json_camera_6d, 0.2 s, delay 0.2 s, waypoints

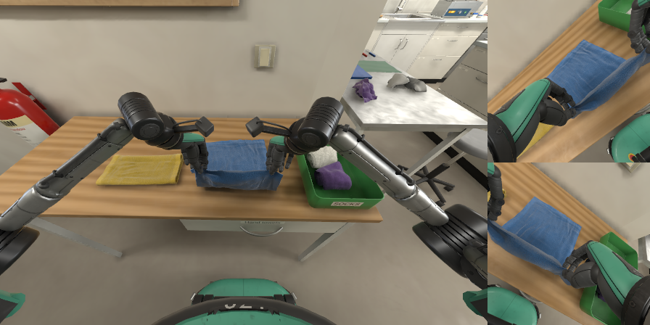R 81 21 462, -11 78 62, -5 -63 78, 0, tips 16 43 123, 22 59 126, 5 56 125, -12 51 121, -28 53 109. L -124 15 468, 7 79 60, -18 61 -77, 2, tips 16 -39 124, 22 -56 126, 4 -57 125, -13 -50 122, -27 -52 109. Base. Head 0 43. Camera 1316, 0 -66 -75
{"right": {"position": [0.081, 0.021, 0.462], "rotation": [-0.992, -0.060, -0.108, -0.047, -0.627, 0.778], "gripper": 0.000, "thumb": [0.016, 0.043, 0.123], "index": [0.022, 0.059, 0.126], "middle": [0.005, 0.056, 0.125], "ring": [-0.012, 0.051, 0.121], "little": [-0.028, 0.053, 0.109]}, "left": {"position": [-0.124, 0.015, 0.468], "rotation": [0.981, 0.055, -0.187, -0.182, 0.606, -0.774], "gripper": 0.002, "thumb": [0.016, -0.039, 0.124], "index": [0.022, -0.056, 0.126], "middle": [0.004, -0.057, 0.125], "ring": [-0.013, -0.050, 0.122], "little": [-0.027, -0.052, 0.109]}, "base": [0.000, 0.000, 0.000], "head": [-0.001, 0.751]}

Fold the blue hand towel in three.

{"right": {"position": [0.081, 0.028, 0.476], "rotation": [-0.992, -0.062, -0.107, -0.047, -0.613, 0.789], "gripper": 0.000, "thumb": [0.018, 0.065, 0.112], "index": [0.019, 0.041, 0.119], "middle": [0.005, 0.050, 0.122], "ring": [-0.012, 0.051, 0.121], "little": [-0.028, 0.054, 0.109]}, "left": {"position": [-0.124, 0.025, 0.480], "rotation": [0.981, 0.052, -0.188, -0.182, 0.592, -0.785], "gripper": 0.000, "thumb": [0.018, -0.066, 0.112], "index": [0.020, -0.041, 0.120], "middle": [0.005, -0.048, 0.121], "ring": [-0.013, -0.049, 0.122], "little": [-0.027, -0.053, 0.109]}, "base": [0.000, 0.000, -0.001], "head": [-0.001, 0.751]}
